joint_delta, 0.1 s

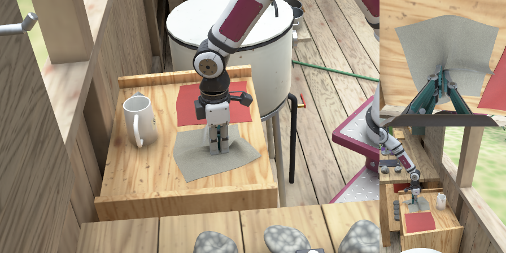R joints 30 29 -18 120 17 33 -22, 635 -309 818, 1 0 -100, -62 -79 0, 2. Torso joints 311. Camera 1289 338 1590, -52 -60 -61, -69 71 -10

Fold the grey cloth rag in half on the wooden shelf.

R504505502501502495496512
